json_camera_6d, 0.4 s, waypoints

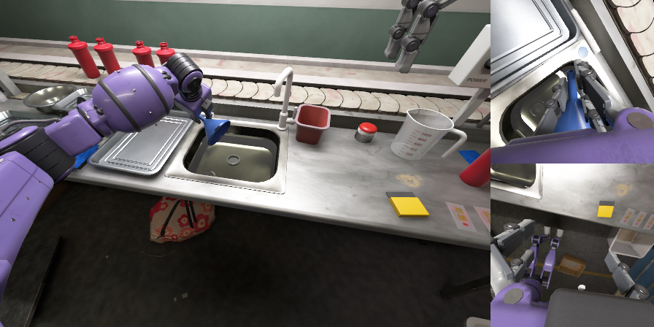R 293 -141 292, 0 69 73, 98 14 -13, 128. L -164 -171 726, -7 19 98, 54 -82 20, 19. Camera 648, 0 -69 -73
{"right": {"position": [0.293, -0.141, 0.292], "rotation": [0.186, -0.714, 0.675, 0.983, 0.136, -0.127], "gripper": 0.128}, "left": {"position": [-0.164, -0.171, 0.726], "rotation": [-0.837, -0.545, 0.044, 0.542, -0.816, 0.199], "gripper": 0.019}}

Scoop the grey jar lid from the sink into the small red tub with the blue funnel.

{"right": {"position": [0.293, -0.141, 0.292], "rotation": [0.186, -0.714, 0.675, 0.983, 0.136, -0.127], "gripper": 0.128}, "left": {"position": [-0.157, -0.133, 0.759], "rotation": [-0.840, -0.540, 0.052, 0.538, -0.819, 0.200], "gripper": 0.000}}
